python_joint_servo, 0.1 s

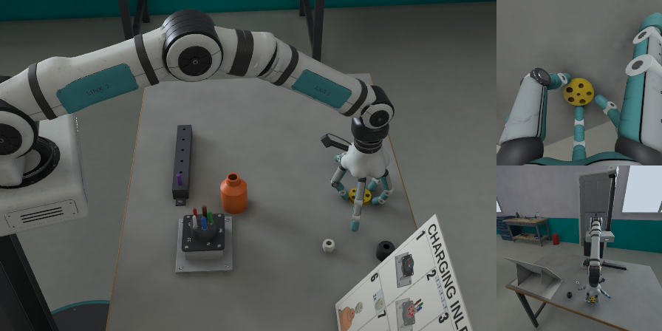R joints 4 68 57 0 55 8, 756 -53 15, 0 0 -100, 97 -22 0, 56, tips 0 -35 147, 111 -36 131, 21 29 147, -22 30 147, -113 -37 129. Torso joints 705. Base. Camera 262 -932 1035, 18 70 -69, 96 -28 -3
arm.servo_j([0.078, 1.190, 0.990, 0.003, 0.958, 0.147])
arm.gripper.move(0.056)
arm.move_thumb(0.000, -0.035, 0.147)
arm.move_index(0.111, -0.036, 0.131)
arm.move_middle(0.021, 0.029, 0.147)
arm.move_ring(-0.022, 0.030, 0.147)
arm.move_little(-0.113, -0.037, 0.129)
torso.move(0.705)
base.move(0.000, 0.000, 0.000)

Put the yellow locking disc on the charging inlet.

arm.servo_j([0.078, 1.191, 0.988, 0.005, 0.959, 0.146])
arm.gripper.move(0.047)
arm.move_thumb(0.000, -0.030, 0.147)
arm.move_index(0.113, -0.036, 0.129)
arm.move_middle(0.018, 0.025, 0.147)
arm.move_ring(-0.019, 0.027, 0.147)
arm.move_little(-0.113, -0.036, 0.130)
